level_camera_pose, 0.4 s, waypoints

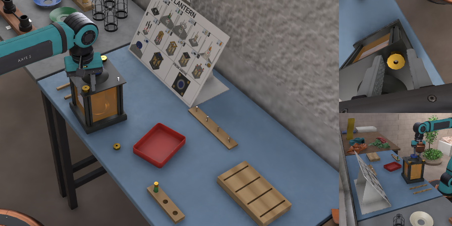R -223 1087 1206, 0 100 0, -96 0 -27, 34. Base. Camera 2105, 3 70 71, 100 -4 0
R444772551500600500404500473034 B500500500

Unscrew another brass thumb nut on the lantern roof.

R444772551500600500427500569034
